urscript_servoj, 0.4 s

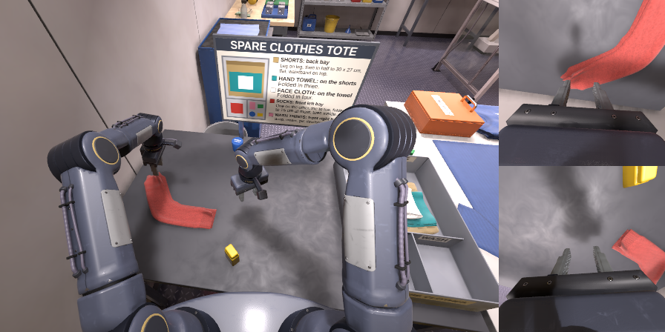R joints -24 50 3 93 -30 45 21, 481 4 142, 8 4 -100, -46 89 0, 44. L joints 12 59 1 54 -34 64 90, 630 369 112, 1 17 -98, -100 4 -1, 44. Torso joints 573. Base. Head 0 49. Camera 52 1 785, 66 0 -75, 0 -100 0
servoj([-0.4206, 0.8652, 0.0572, 1.6257, -0.5192, 0.7855, 0.3608]) # right
rq_move(154) # right
servoj([0.2124, 1.0273, 0.0183, 0.9476, -0.5952, 1.1116, 1.5776]) # left
rq_move(154) # left
set_torso([0.573])
set_base([0.000, 0.000, 0.0000])
set_head([0.0006, 0.8502])

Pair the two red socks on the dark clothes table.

servoj([-0.4214, 0.8675, 0.0574, 1.6229, -0.5195, 0.7888, 0.3596]) # right
servoj([0.2698, 1.0973, 0.0222, 0.8488, -0.5403, 1.1210, 1.6107]) # left
rq_move(140) # left
set_base([0.000, 0.000, -0.0001])
set_head([0.0017, 0.8483])
